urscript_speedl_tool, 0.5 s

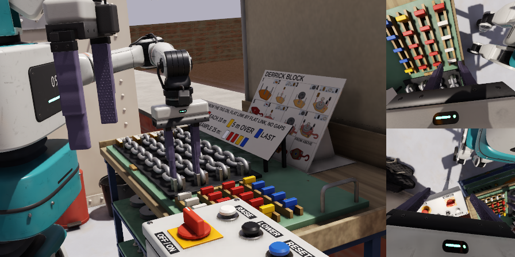R -143 126 572, 0 100 0, 7 0 100, 128. L -47 345 994, 0 100 1, -95 0 -33, 48. Base. Camera 454, -2 24 97, 100 8 0

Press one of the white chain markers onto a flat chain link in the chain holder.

speedl(in_tool([0.000, 0.000, 0.000, 0.00, 0.00, 0.00]), a=5) # right
rq_move(0) # right
speedl(in_tool([-0.002, 0.012, 0.009, 0.01, 0.03, -0.17]), a=5) # left
rq_move(159) # left
set_base([0.000, 0.000, 0.000])
